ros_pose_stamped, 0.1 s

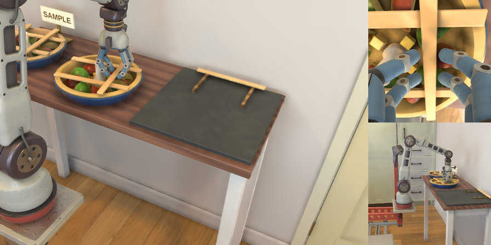R 731 -46 71, -2 -1 -100, 20 -98 0, 24, tips 18 -20 147, 18 20 147, -18 20 147, -18 -20 147. Base. Camera -177 -669 683, 75 30 -60, 42 -91 7
pose: {position: {x: 0.7308, y: -0.0463, z: 0.0709}, orientation: {x: 0.995, y: 0.098, z: -0.010, w: 0.003}}
gripper: {position: 0.0239}
thumb: {thumb_x: 0.0184, thumb_y: -0.0198, thumb_z: 0.1468}
index: {index_x: 0.0184, index_y: 0.0201, index_z: 0.1470}
middle: {middle_x: -0.0184, middle_y: 0.0200, middle_z: 0.1469}
ring: {ring_x: -0.0184, ring_y: -0.0200, ring_z: 0.1469}
base: {forward: 0.0000, left: 0.0000, turn_left: 0.000}

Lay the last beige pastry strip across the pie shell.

pose: {position: {x: 0.7328, y: -0.0498, z: 0.0919}, orientation: {x: 0.994, y: 0.105, z: -0.010, w: 0.003}}
gripper: {position: 0.0257}
thumb: {thumb_x: 0.0184, thumb_y: -0.0204, thumb_z: 0.1468}
index: {index_x: 0.0184, index_y: 0.0211, index_z: 0.1470}
middle: {middle_x: -0.0184, middle_y: 0.0209, middle_z: 0.1469}
ring: {ring_x: -0.0184, ring_y: -0.0209, ring_z: 0.1469}
base: {forward: 0.0000, left: -0.0001, turn_left: 0.000}
